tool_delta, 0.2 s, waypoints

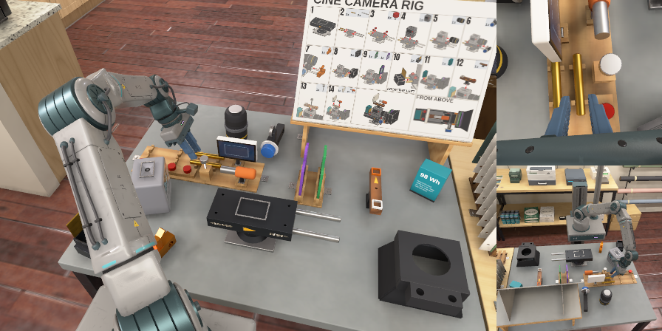R -179 730 791, 40 91 -9, -22 0 -97, 24. Base. Camera 795, -2 71 71, 100 2 0

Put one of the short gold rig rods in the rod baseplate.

R498500504500500500500 B500500500
